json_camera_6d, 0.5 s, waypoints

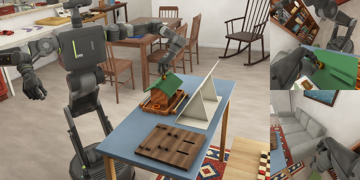R -413 39 1167, 48 79 38, 15 36 -92, 11, tips 18 29 107, 18 65 108, 7 44 74, -10 40 66, -21 39 60. L 188 -112 1640, 7 90 44, 92 -22 31, 4, tips 17 -40 122, 23 -60 124, 6 -57 123, -10 -40 60, -21 -39 55. Base. Camera 860, -8 -89 -44
{"right": {"position": [-0.413, 0.039, 1.167], "rotation": [0.867, -0.496, -0.053, 0.147, 0.356, -0.923], "gripper": 0.011, "thumb": [0.018, 0.029, 0.107], "index": [0.018, 0.065, 0.108], "middle": [0.007, 0.044, 0.074], "ring": [-0.010, 0.040, 0.066], "little": [-0.021, 0.039, 0.060]}, "left": {"position": [0.188, -0.112, 1.640], "rotation": [-0.375, -0.381, 0.845, 0.924, -0.224, 0.309], "gripper": 0.004, "thumb": [0.017, -0.040, 0.122], "index": [0.023, -0.060, 0.124], "middle": [0.006, -0.057, 0.123], "ring": [-0.010, -0.040, 0.060], "little": [-0.021, -0.039, 0.055]}, "base": [0.000, 0.000, 0.000]}

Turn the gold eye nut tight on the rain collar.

{"right": {"position": [-0.413, 0.039, 1.167], "rotation": [0.866, -0.497, -0.054, 0.147, 0.357, -0.923], "gripper": 0.011, "thumb": [0.018, 0.028, 0.106], "index": [0.017, 0.066, 0.108], "middle": [0.007, 0.044, 0.074], "ring": [-0.010, 0.040, 0.066], "little": [-0.021, 0.039, 0.059]}, "left": {"position": [0.186, -0.111, 1.640], "rotation": [0.250, -0.449, 0.858, 0.965, 0.047, -0.257], "gripper": 0.007, "thumb": [0.015, -0.037, 0.124], "index": [0.024, -0.061, 0.125], "middle": [0.006, -0.058, 0.124], "ring": [-0.010, -0.041, 0.061], "little": [-0.021, -0.040, 0.056]}, "base": [0.000, 0.000, 0.000]}
